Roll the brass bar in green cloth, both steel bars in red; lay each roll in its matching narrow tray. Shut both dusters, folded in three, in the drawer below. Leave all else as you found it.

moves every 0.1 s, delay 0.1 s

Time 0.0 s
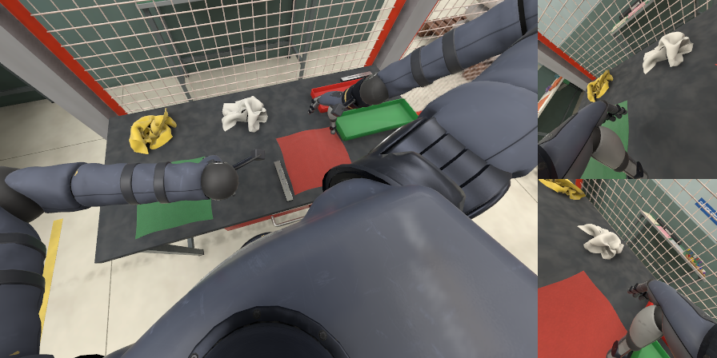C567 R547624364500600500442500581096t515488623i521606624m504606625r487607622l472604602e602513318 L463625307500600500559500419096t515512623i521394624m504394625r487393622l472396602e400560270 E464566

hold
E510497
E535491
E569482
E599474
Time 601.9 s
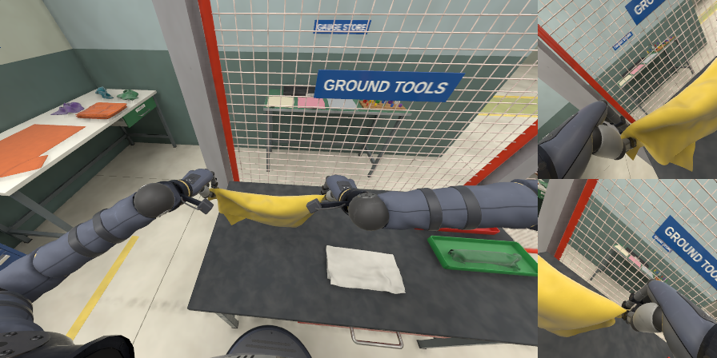C546 R545610340501595531501469595000t514550623i523554627m503545624r488547622l472549609e618545282 L453610346509594533474534410000t515463625i522451625m508451626r487453622l472451610e377593265 E505545

hold
hold
hold
hold
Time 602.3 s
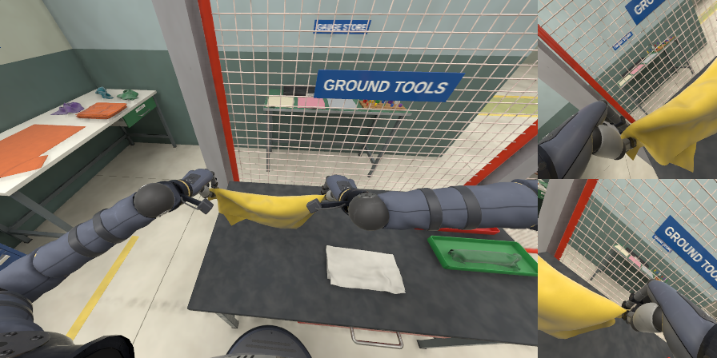C546 R545610340501595531501469595000t514550623i523554627m503545624r488547622l472549609e618545281 L453610346509594533474534410000t515463625i522451625m508451626r487453622l472451610e377593264 E505545

hold
hold
hold
hold
hold
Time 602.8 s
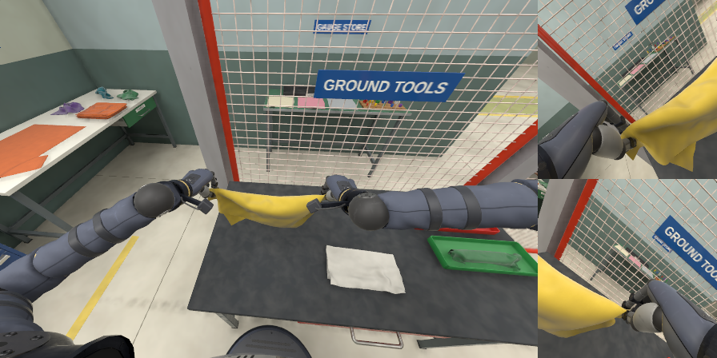C546 R545610340500595531501469595000t514550623i523554627m503545624r488547622l472549609e618545281 L453610346509594533474534410000t515463625i522451625m508451626r487453622l472451610e377593264 E505545

hold
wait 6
R500503493498500500500 L499503494498500500500
R500506487496500500500 L498507488495500501500
R500510486496501500500 L498510486494500502500
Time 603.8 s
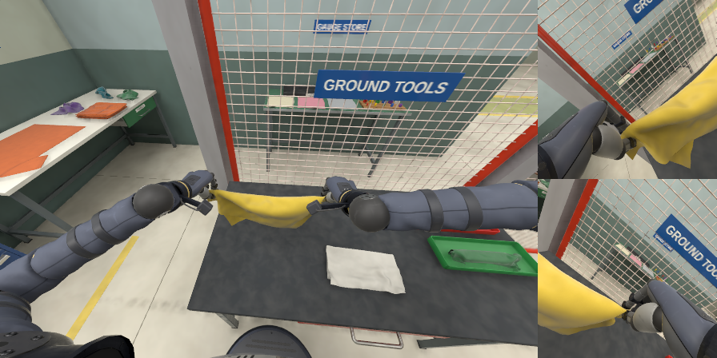C546 R545612337500596529501471596000t514550623i523554627m503545624r488547622l472549609e619545281 L453612343509595529474530408000t515463625i522451625m508451626r487453622l472451610e376592263 E505545

R501515487495501500500e500503501 L498514487493500502500
R500520491495500500500e498506503 L499519491494500502500
R499522496496500500500e497507505 L500522496496500501500
R500518501 L501518502497500501500
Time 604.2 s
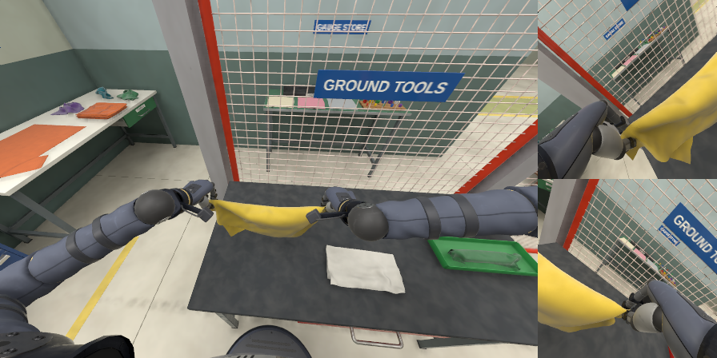C546 R545620333501598522502478598000t514550623i523554627m503545624r488547622l472549609e618548283 L452620339506598521473522406000t515463625i522451625m508451626r487453622l472451610e376593262 E505545

R501512507499500500500 L500513507
R501508516 L501508516
R502506524 L502506524
R502505526 L502505526
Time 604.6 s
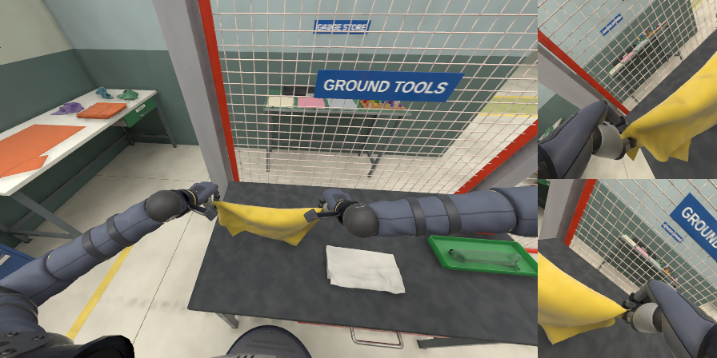C546 R545624340501598521502479598000t514550623i523554627m503545624r488547622l472549609e616550285 L453624346506598520473520406000t515463625i522451625m508451626r487453622l472451610e379596266 E505545

R502505524e493499507 L502505524
R501504522e493499507 L501504522
R502504522e493500507 L501504521
R502504521 L502504521
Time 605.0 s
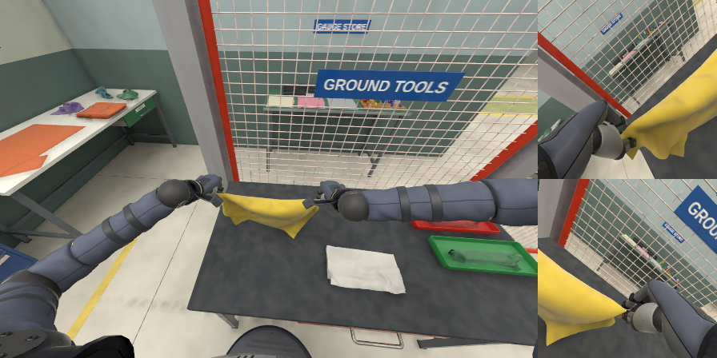C546 R546626349501598521502479598000t514550623i523554627m503545624r488547622l472549609e614549287 L453626355506598519473520406000t515463625i522451625m508451626r487453622l472451610e383598270 E505545

R501505521 L502504522
R501507521 L501507521
R502506522 L501507521
R502507521e493503507 L501508521
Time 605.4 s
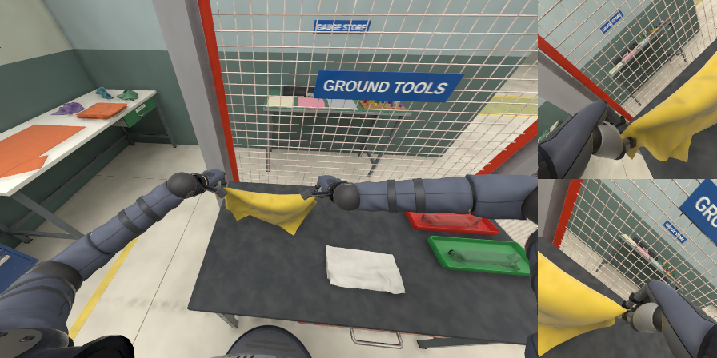C546 R546629358501598521502479598000t514550623i523554627m503545624r488547622l472549609e610551290 L454630365506598519473520406000t515463625i522451625m508451626r487453622l472451610e388600275 E505545

R501508519e491501509 L502507520
R501507516 L501506516
R501505512 L500505512
R501503506 L501503506
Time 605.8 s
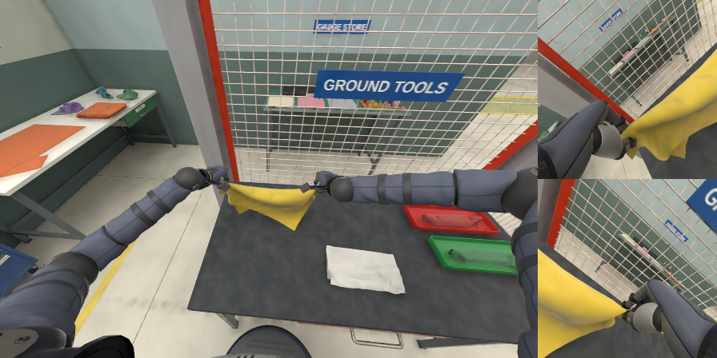C546 R547632366501598521502479598000t514550623i523554627m503545624r488547622l472549609e607552293 L454632373506598519473520406000t515463625i522451625m508451626r487453622l472451610e392601279 E505545

hold
hold
hold
hold
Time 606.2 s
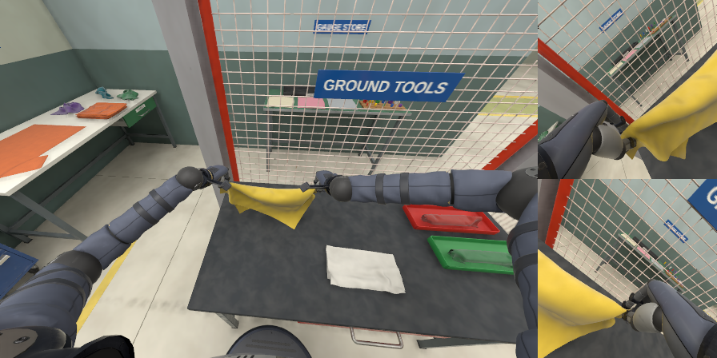C546 R547633368501598521502479598000t514550623i523554627m503545624r488547622l472549609e606553294 L455633374506598520473520406000t515463625i522451625m508451626r487453622l472451610e393602281 E505545

hold
hold
hold
hold
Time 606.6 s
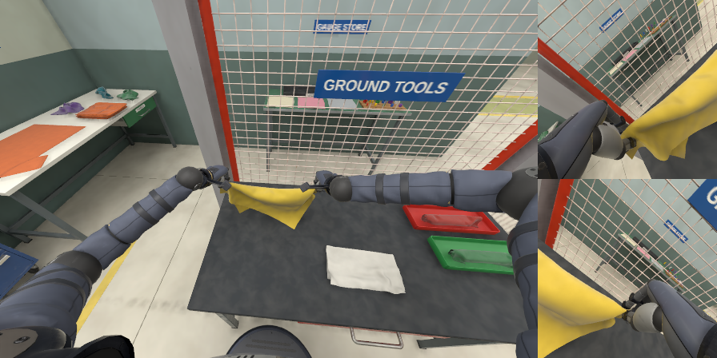C546 R547633367501598521502479598000t514550623i523554627m503545624r488547622l472549609e606553293 L455633374506598520473520406000t515463625i522451625m508451626r487453622l472451610e393602280 E505545

hold
hold
hold
hold
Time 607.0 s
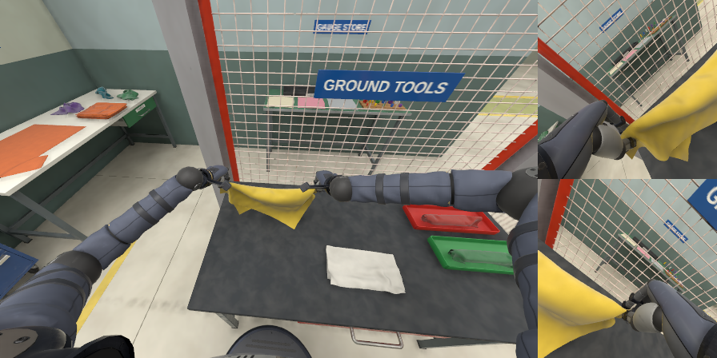C546 R547633367501598521502479598000t514550623i523554627m503545624r488547622l472549609e606553293 L455633374506598520473520406000t515463625i522451625m508451626r487453622l472451610e393602280 E505545

hold
hold
hold
hold
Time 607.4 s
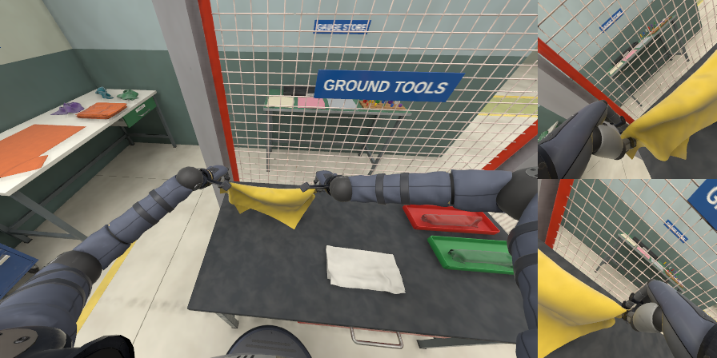C546 R547633367501598521502479598000t514550623i523554627m503545624r488547622l472549609e606553294 L455633374506598520473520406000t515463625i522451625m508451626r487453622l472451610e393602280 E505545

hold
hold
hold
hold
hold
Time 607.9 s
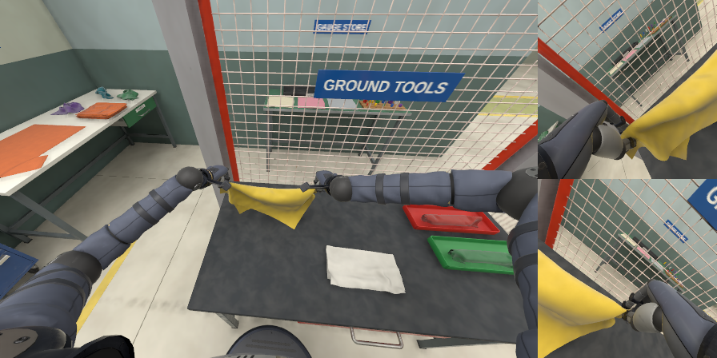C546 R547633367501598521502479598000t514550623i523554627m503545624r488547622l472549609e606553293 L455633374506598520473520406000t515463625i522451625m508451626r487453622l472451610e393602280 E505545

R501503506499499500500 L500504505499500500500
R501508512 L501509512498500500500
R501512517499499500500 L502513517498500501500
R502515520498499500500 L502515519497500501500
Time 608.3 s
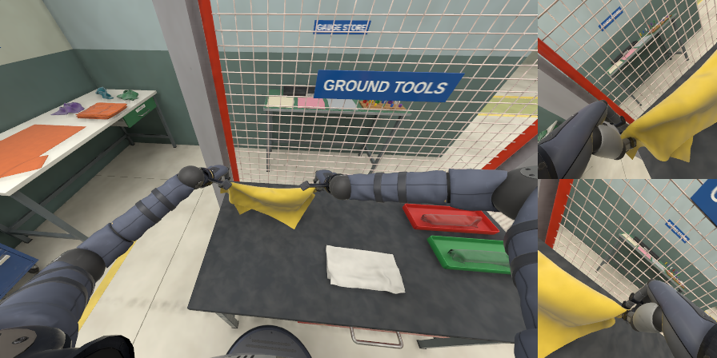C546 R547634370500598520501480598000t514550623i523554627m503545624r488547622l472549609e605553295 L455635376506598518473519406000t515463625i522451625m508451626r487453622l472451610e395602283 E505545

R503515519498498500500t505528484 L501516519497500501500
R503515518499498500500e487505508 L501517517497500501500
R502516517499498500500 L502517515497500501500
R502517517499498500500 L501518515498501501500
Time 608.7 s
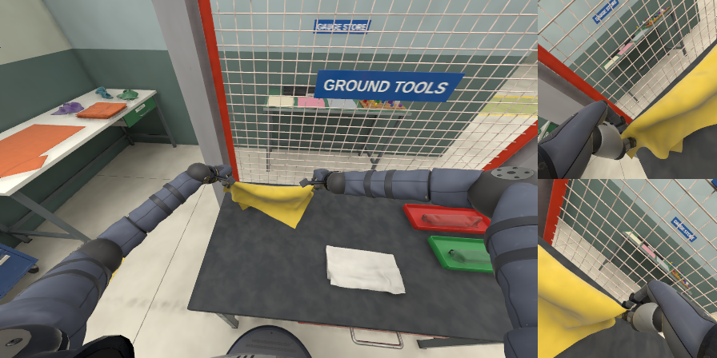C546 R548643379500598517498483598000t514550623i523554627m503545624r488547622l472549609e597558299 L455644385504599513472513405000t515463625i522451625m508451626r487453622l472451610e404603289 E505545

R503518516499498500500 L501520515498501501500
R503518516499498500500 L501520515497501501500
R503518515499498500500 L502520514497502500500
R503518514499498500500 L501521513498502501500
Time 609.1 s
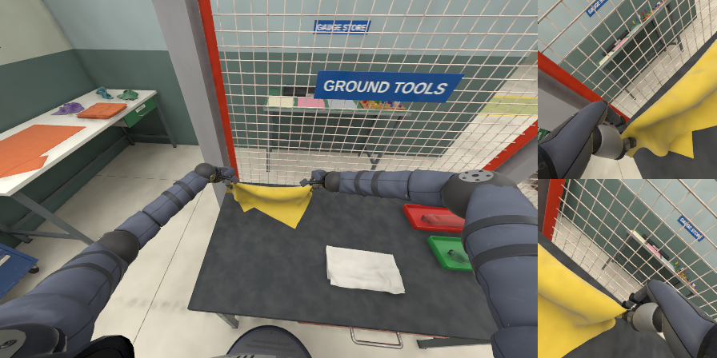C546 R550651387499599515495485599000t514550623i523554627m503545624r488547622l472549609e591563302 L456653392503600508470508405000t515463625i522450625m508451626r487453622l472451610e411602294 E505545

R503516514498498500500e486514503 L500522511498501501500
R503515513 L501521510499501501500
R502515512499499500500 L502522509499502501500
R502514511499498500500e483515503 L502521508499502500500
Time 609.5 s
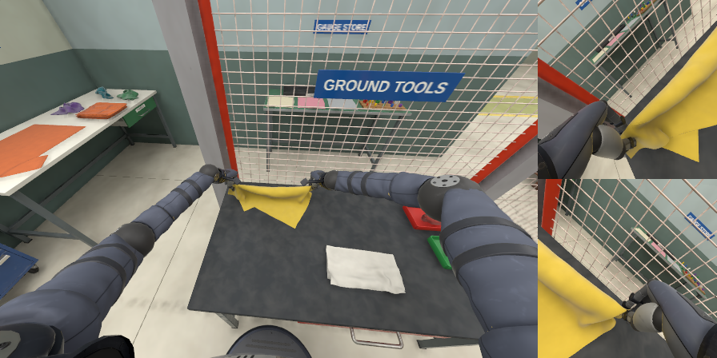C546 R551658393499599512492488599000t514550622i523554627m503545624r488547622l472549609e583569304 L456662397502600505468505406000t515463625i522450625m508451626r487453622l472451610e419601299 E505545

R502512509499498499500e487516500 L501519506499501500500
R502509506499499499500e490513499 L501514505499501501500
R501504503e494506500 L501507503
hold
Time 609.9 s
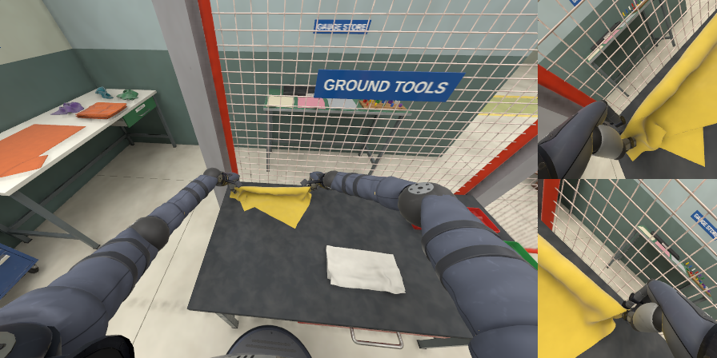C546 R551663396499599511490489599000t514550622i523554627m503545624r488547622l472549609e579574304 L457669399501600503466503406000t515463625i522450625m508451626r487453622l472451610e425601302 E505545

hold
hold
hold
hold
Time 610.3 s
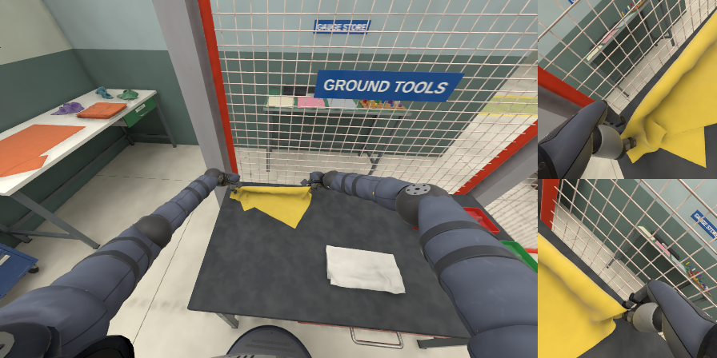C546 R552663396499599511490489599000t514550622i523554627m503545624r488547622l472549609e579574304 L457670399501600503466503406000t515463625i522450625m508451626r487453622l472451610e426600302 E505545

Lt504469485i498516493m497509495r500497500l499497500
Lt501490495i499498499m497496498r499486502l498488501
Lt500514500i500481501m498481500r499476501l499476501
Lt501521500i501476501m499474500r499474501l501475500
Lt501524501i501476499m499478500r501484499l502483499
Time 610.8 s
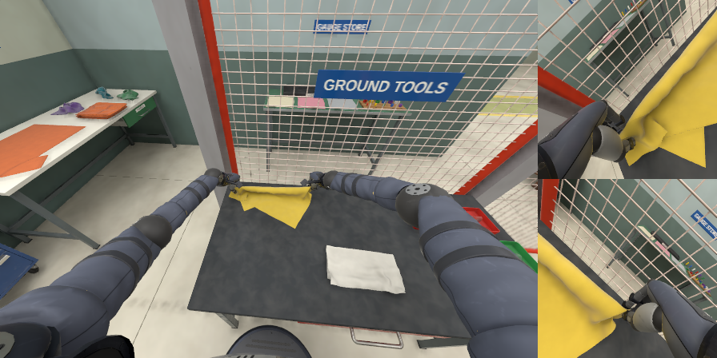C546 R552663396499599511490489599000t514550622i523554627m503545624r488547622l472549609e579574304 L457670399501600503466503406020t515471624i521437627m505436626r486432623l471430611e426600302 E505545

Lt500513500m499488499r501492498l501491498
Lt500503500i500495499l501496499
hold
Lr500499500
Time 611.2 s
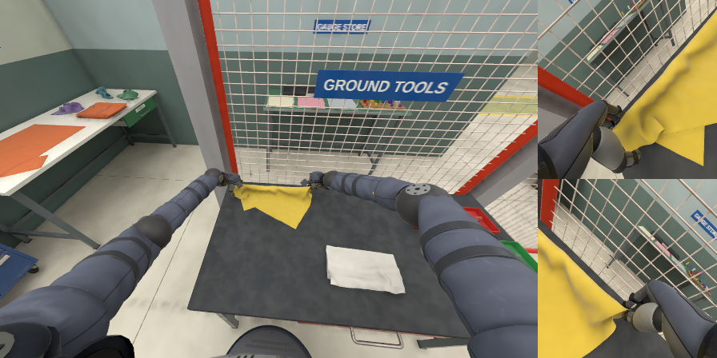C546 R552663396499599511490489599000t514550622i523554627m503545624r488547622l472549609e579574304 L457670399501600503466503406044t515483625i521424626m504424625r487423621l473421609e426600302 E505545

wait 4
L500486498
L500473495
L502473491
L508478487499501500500e483498495
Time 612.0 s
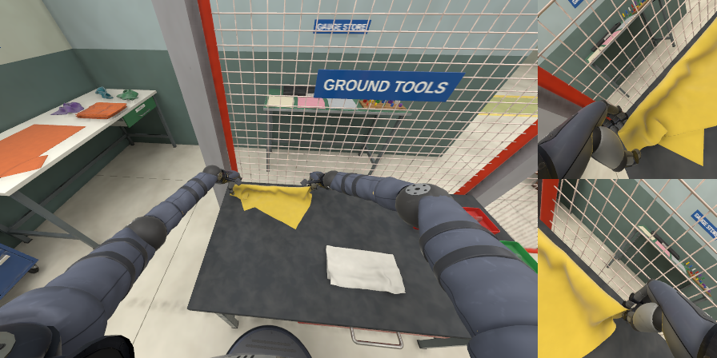C546 R552663396499599511490489599000t514550622i523554627m503545624r488547622l472549609e579574304 L457664398501600503466503406044t515483625i521424626m504424625r487423621l473421609e421600301 E505545

L520482484499503500500
L532485481499503500500
L541489478499503500500
L545492477499503500500
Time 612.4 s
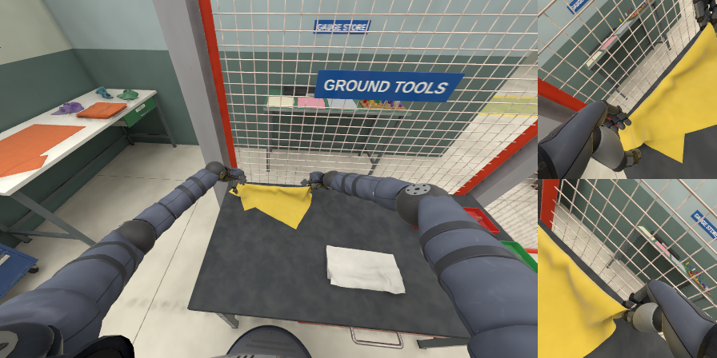C546 R552663396499599511490489599000t514550622i523554627m503545624r488547622l472549609e579574304 L465655391501600503463503407044t515483625i521424626m504424625r487423621l473421609e417601298 E505545

L543495477499502500500
L540498477499502500500
L537501477499503500500
L536503478500503500500
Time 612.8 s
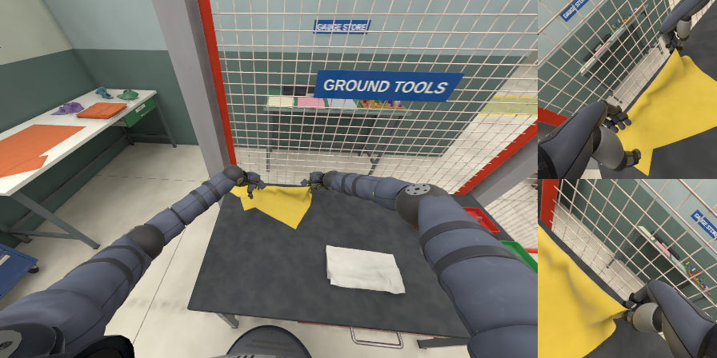C546 R552663396499599511490489599000t514550622i523554627m503545624r488547622l472549609e579574304 L484653381501600501460502409044t515483625i521424626m504424625r487423621l473421609e422605297 E505545

L535505478500502500500
L535507477499502500500e515507498
L535509477499503500500e516506498
L533511478500503500500
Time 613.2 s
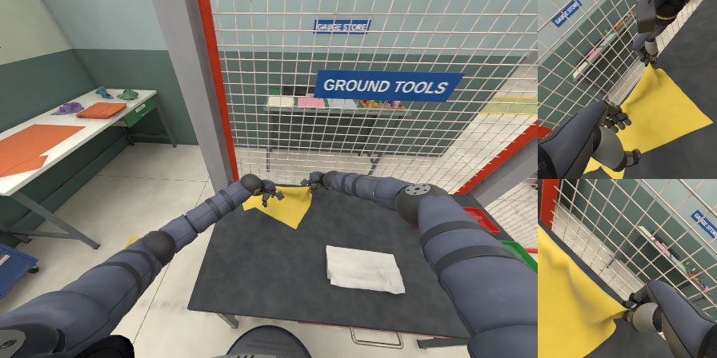C546 R552663396499599511490489599000t514550622i523554627m503545624r488547622l472549609e579574304 L502656370501600501456501410044t515483625i521424626m504424625r487423621l473421609e430609296 E505545

L527511481500502500500
L520510486
L511505493
hold
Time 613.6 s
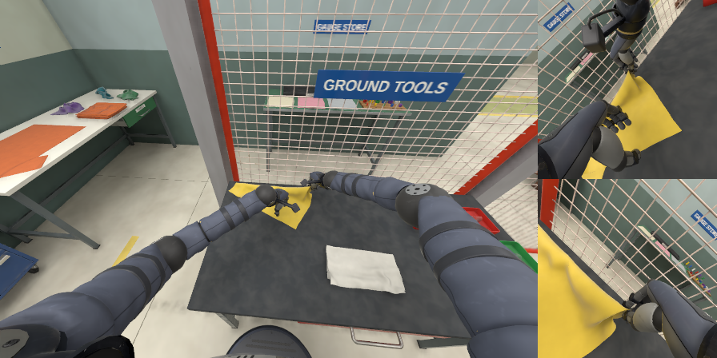C546 R552663396499599511490489599000t514550622i523554627m503545624r488547622l472549609e579574304 L513660363501600501453501412044t515483625i521424626m504424625r487423621l473421609e436612294 E505545

hold
hold
L508503498500501500500
L516507497500502500500
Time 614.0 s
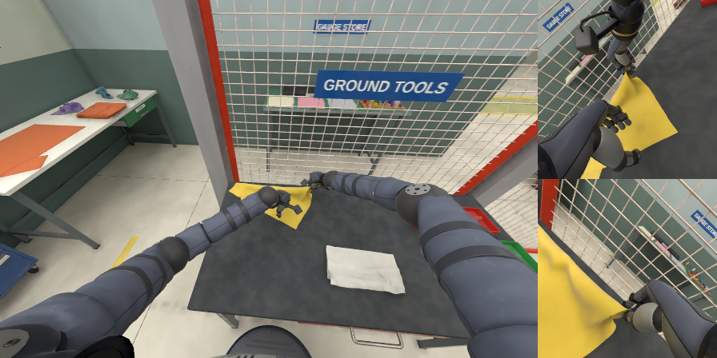C546 R552663396499599511490489599000t514550622i523554627m503545624r488547622l472549609e579574304 L514660363501600501453501412044t515483625i521424626m504424625r487423621l473421609e437612293 E505545

R501500500 L521510496500503500500
L522513496
L521515496500502500500
L519516497500503500500
